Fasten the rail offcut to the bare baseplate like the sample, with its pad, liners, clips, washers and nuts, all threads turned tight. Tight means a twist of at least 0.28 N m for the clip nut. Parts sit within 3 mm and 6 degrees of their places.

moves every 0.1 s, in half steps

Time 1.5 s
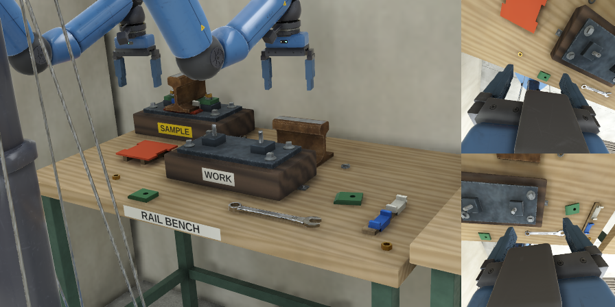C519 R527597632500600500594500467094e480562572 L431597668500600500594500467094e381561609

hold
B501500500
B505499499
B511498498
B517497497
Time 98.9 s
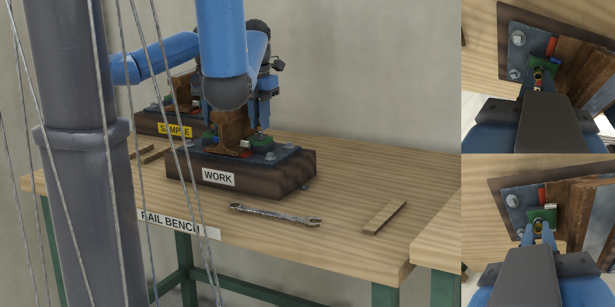C519 R508623640500600500414500551018e493577562 L478626660499600500587501450018e412574616

R500504503500500500500
hold
hold
R503502500
R503506500
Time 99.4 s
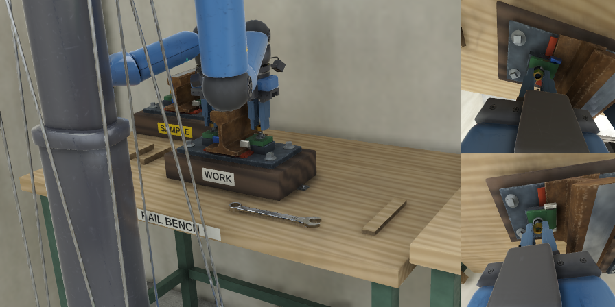C519 R509624640500600500414500551018e493577562 L478626660499600500587501450018e412574616

R500510500
R500510500
R502510501
R500510500
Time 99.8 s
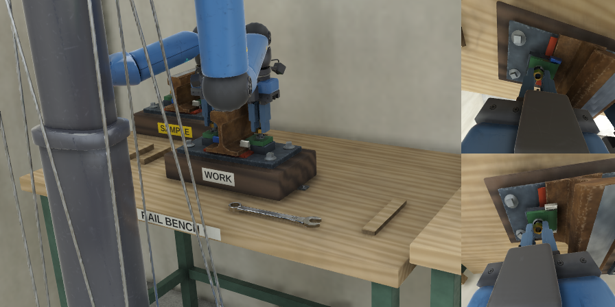C519 R509625640500600500414500551018e493577562 L478626660499600500587501450018e412574616

hold
hold
R501502498500550500500 L502502501500550500500
R501502498500600500500 L502502501500600500500
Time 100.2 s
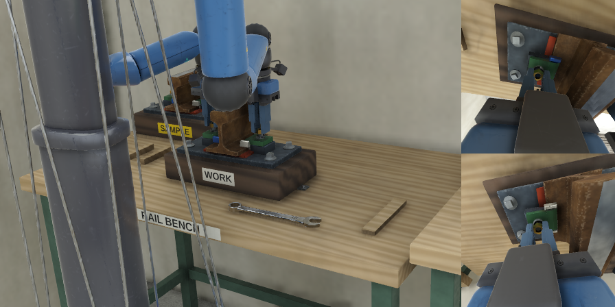C519 R509626640500600500422500563018e493577562 L478626660499600500579501438018e412574616

R501502498500618500500 L502502501500616500500
R501502498500618500500 L502502501500618500500
R501502498500620500500 L502502501498620499500
R498502499500620500500 L503502500498620499500
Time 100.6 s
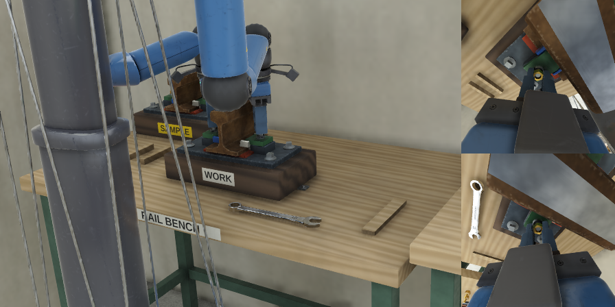C519 R509626640500600500500500600018e493577562 L478626661499600500502500400018e412574616

R498502499500620500500 L503502500500620500500
R498502499500620500500 L503502500500620500500
R498502499500620500500 L501502498498620499500
R498502499500618500500 L501502498497620500500
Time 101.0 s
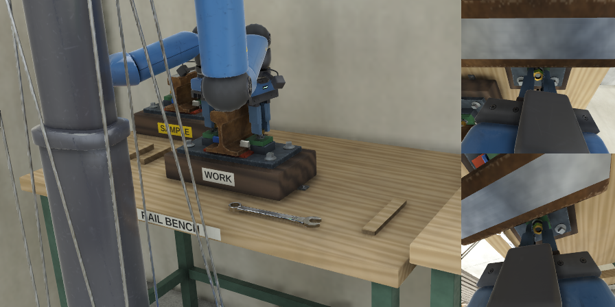C519 R509626640500600500578500562018e493577562 L478626661500600500423500436018e412574616

R498502499500618500500 L501500498499620502500
R500500500500618500500 L501500498500618500500
R500500500500614500500 L501500498497614500500
R500500500500604500510 L501500498499604502510
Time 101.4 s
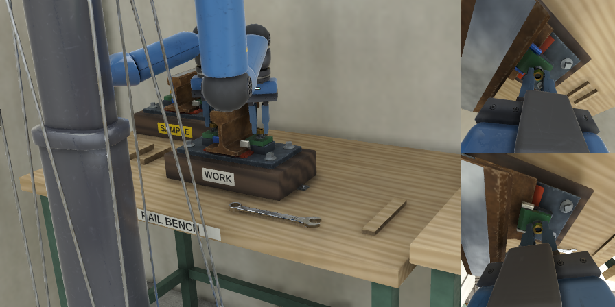C519 R509626640500600500598500480018e493577562 L478626661499600500402499519018e412574616

R500500500500568500500 L500500497500568500500
R500500500500532500500 L500500497500530500500
L500500500500510500500
R500500500500494500500 L500500500500494500500
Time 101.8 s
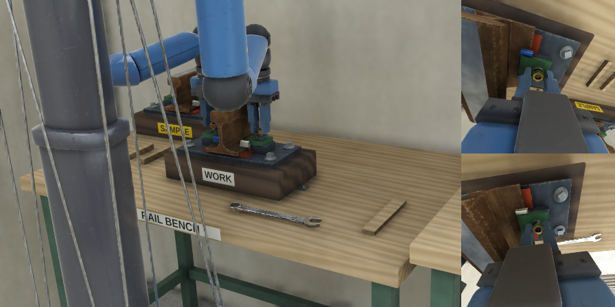C519 R508626640500600500586500449028e493577562 L478626661500600500413499550028e412574616

R500500500500450500500 L500500500500450500500
R502500501500404500500 L500498500500406500500
R502500501500386500500 L500498500500386500500
R500498500500382500500 L500500500500382500500
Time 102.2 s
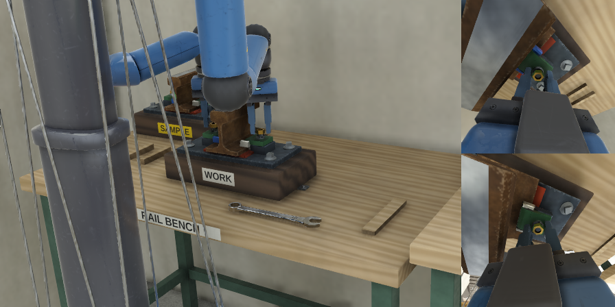C519 R509626640500600500600500505028e493577562 L478626661500600500400500493028e412574616

R498498499500382500500 L500500500500380500500
R500500500500382500500 L500498500500380500500
R500500500500382500500 L500498500500382500500
R500500500500382500500 L500500500502382501500
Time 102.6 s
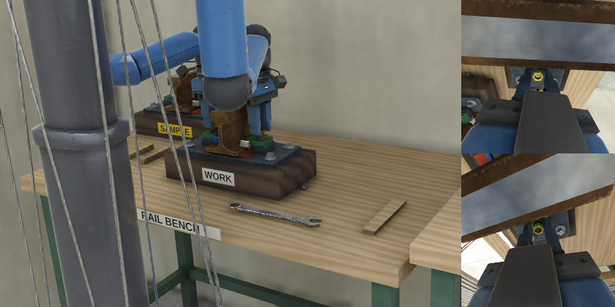C519 R509626640500600500558500581028e493577562 L478626661500600500444500417028e412574616

R500500500500380500500 L500500500502382501500
R500500500500382500500 L500500500500382500500
R500498500500382500500 L500500500501382498500
R500498500500382500500 L498500499500382500500
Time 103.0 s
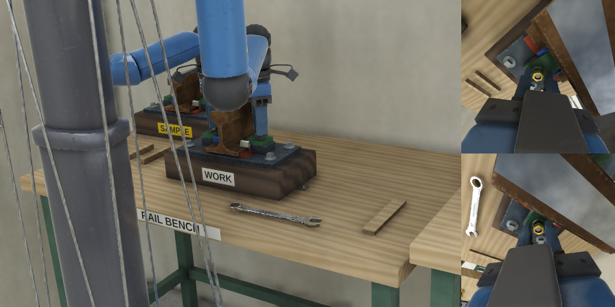C519 R509626640500600500472500596028e493577562 L478626661500600500529500404028e412574616

R500500500500388500500 L498500499500388500500
R500500500500398500484 L500500500500398500484
R500500500500432500500 L500500500500434500500
R500500500500470500500 L500500500500470500500
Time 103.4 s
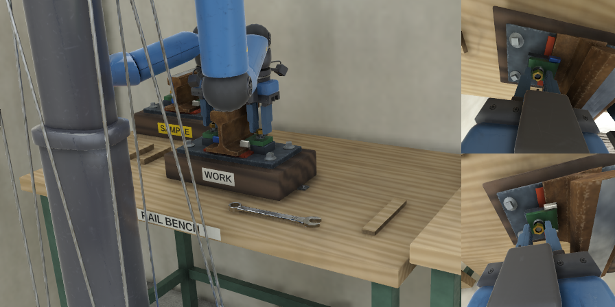C519 R509626640500600500416500555028e493577562 L478626661499600500584500446024e412574616

R498500499500490500500 L500498500500490500500
R498500499500506500500 L500498500500506500500
R498500499500550500500 L500500500500550500500
R500500500500594500500 L500500500500594500500
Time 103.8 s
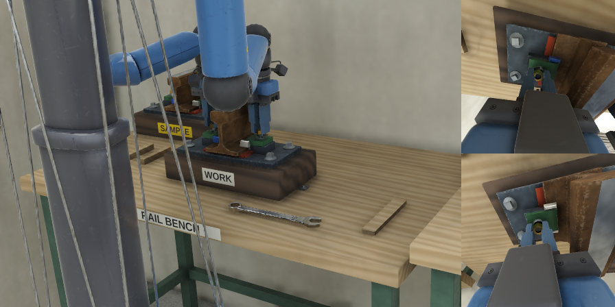C519 R509626640500600500423500564018e493577562 L478626661499600500578500437018e412574616

R500500500500614500500 L500500500500614500500
R500500500500618500500 L500500500500618500500
R500500500500618500500 L500500500500618500500
R500500500500618500500 L500500500500618500500
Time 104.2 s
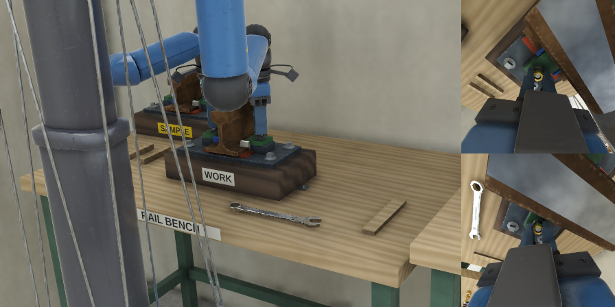C519 R509626640500600500500500600018e493577562 L478626661499600500501500400018e412574616

R500500500500618500500 L500500500500618500500
R500500500500620500500 L500500500500618500500
R500500500500618500500 L500500500499618502500
R500500500500618500500 L500500500499618502500
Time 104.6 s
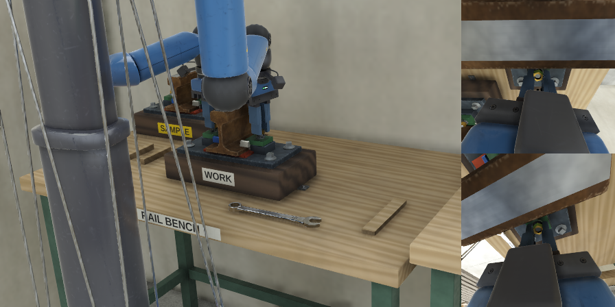C519 R509626640500600500578500562018e493577562 L478626661499600500423500437018e412574616

R500500500500618500500 L500500500497618500500
R500500500500618500500 L500500500498618499500
R500500500500614500500 L500500500500614500500
R500500500500602500510 L500500500500602500510
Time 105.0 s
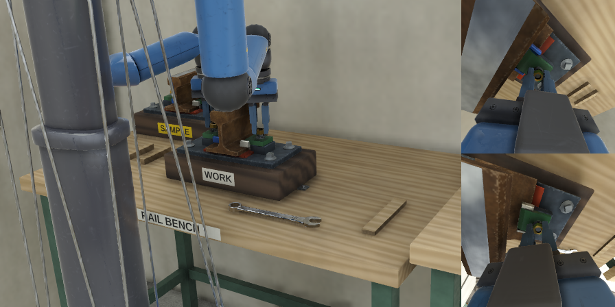C519 R509626640500600500598500479018e493577562 L478626661499600500402499519018e412574616

R500500500500566500500 L500498500500566500500
R500500500500530500500 L500498500500530500500
R500500500500510500500 L500500500500512500500
hold
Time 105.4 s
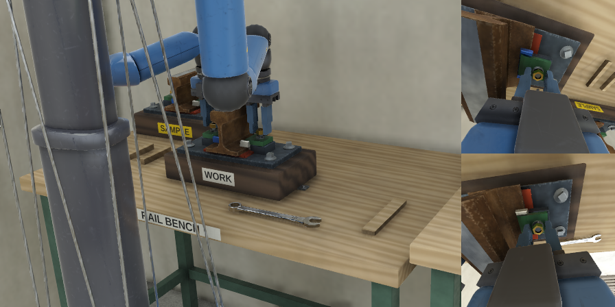C519 R509626640500600500586500449028e493577562 L478626661500600500413500550028e412574616

hold
R500498500500500500500
hold
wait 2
R500500500500450500500 L500498500500450500500
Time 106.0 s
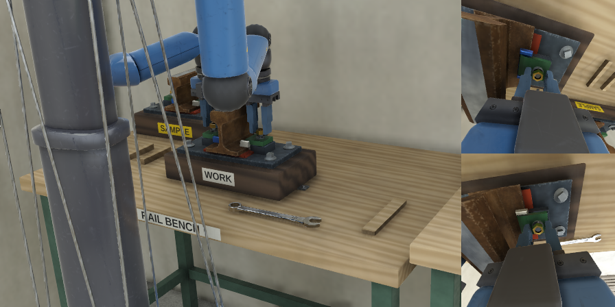C519 R509626640500600500588500453028e493577562 L478626661500600500411499546028e412574616

R500500500500400500500 L500498500500400500500
R500500500500384500500 L500500500500382500500
R500500500500382500500 L500500500500382500500
R500500500500382500500 L500500500500382500500
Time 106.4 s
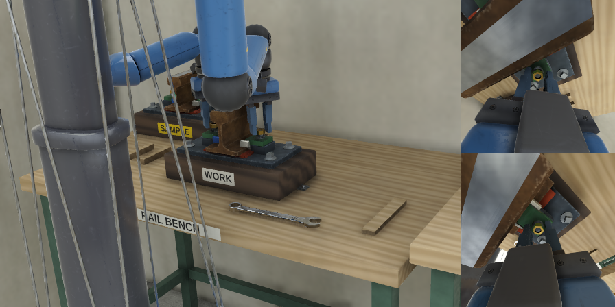C519 R509626640500600500592500538028e493577562 L478626661500600500408500461028e412574616

R500500500500382500500 L501500498500382500500
R498498499500382500500 L501500498502382501500
R498498499500380500500 L500498500502382501500
R500500500500382500500 L500498500500382500500
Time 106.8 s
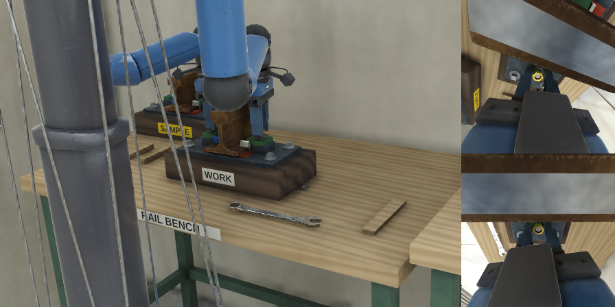C519 R509626640500600500528500596028e493577562 L478626661499600500473500404028e412574616

R500500500500382500500 L500500500500380500500
R500500500500382500500 L500500500500380500500
R500500500500382500500 L500500500501384498500
R500500500500386500500 L498500499501388498500
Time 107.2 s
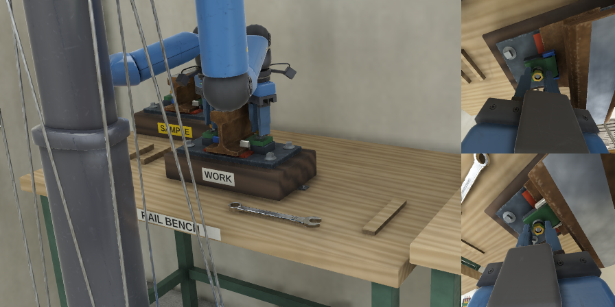C519 R509626640500600500452500588028e493577562 L478626661500600500549500413028e412574616

R500498500500398500484 L498500499500398500484
R500498500500434500500 L500498500500432500500
R500500500500470500500 L500498500500470500500
R500500500500490500500 L500500500500490500500
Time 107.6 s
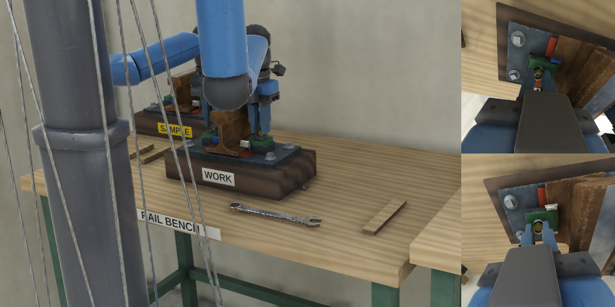C519 R509626640500600499414500551019e493577562 L478626661500600500587500450018e412574616

R500500500500506500500 L500500500500506500500
R500500500500550500500 L500500500500550500500
R498500499500594500500 L500500500500594500500
R498500499500614500500 L500500500499614502500
